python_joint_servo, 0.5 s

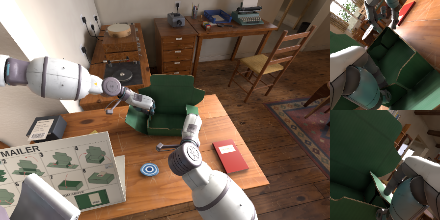R joints 44 17 -64 120 -34 -77 62, 597 119 864, 54 6 -84, 83 9 55, 18, tips 21 33 153, 22 88 154, 9 55 86. L joints 115 79 -125 112 -61 15 107, 596 357 836, 33 -4 -94, -38 91 -17, 0, tips 21 -50 152, 26 -67 155, 9 -56 78. Torso joints 478. Base. Head 29 48. Camera 185 37 1438, 58 32 -75, 48 -88 0
right.servo_j([0.775, 0.305, -1.110, 2.094, -0.585, -1.350, 1.074])
right.gripper.move(0.018)
right.move_thumb(0.021, 0.033, 0.153)
right.move_index(0.022, 0.088, 0.154)
right.move_middle(0.009, 0.055, 0.086)
left.servo_j([2.005, 1.386, -2.185, 1.961, -1.056, 0.253, 1.870])
left.gripper.move(0.000)
left.move_thumb(0.021, -0.050, 0.152)
left.move_index(0.026, -0.067, 0.155)
left.move_middle(0.009, -0.056, 0.078)
torso.move(0.478)
base.move(0.000, 0.000, 0.000)
head.move(0.498, 0.846)

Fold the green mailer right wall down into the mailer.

right.servo_j([0.769, 0.314, -1.125, 2.064, -0.611, -1.320, 1.109])
right.gripper.move(0.014)
right.move_thumb(0.021, 0.035, 0.153)
right.move_index(0.022, 0.085, 0.154)
right.move_middle(0.009, 0.055, 0.083)
left.servo_j([1.992, 1.378, -2.180, 1.953, -1.037, 0.257, 1.854])
left.move_thumb(0.031, -0.073, 0.143)
left.move_index(0.030, -0.040, 0.142)
head.move(0.496, 0.844)
